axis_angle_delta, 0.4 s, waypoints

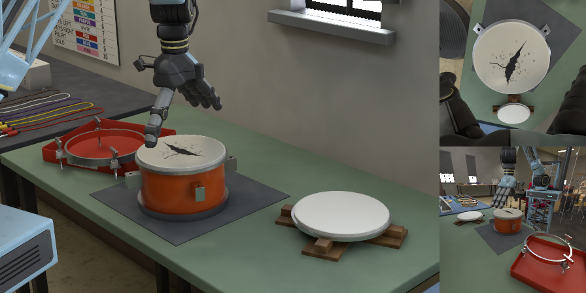R 700 0 987, 2 0 -100, 100 7 2, 152, tips 0 -119 156, 30 127 155, 0 126 155, -30 126 156. Camera -557 -877 1555, 79 49 -37, 52 -86 -3

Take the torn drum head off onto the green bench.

position: -0.4 0.0 -4.3; rotation: 0.48 -0.82 0.32 0.1; thumb: 0.0 0.0 0.0; index: 0.0 0.0 0.0; middle: 0.0 -0.1 0.0; ring: 0.0 0.0 0.0
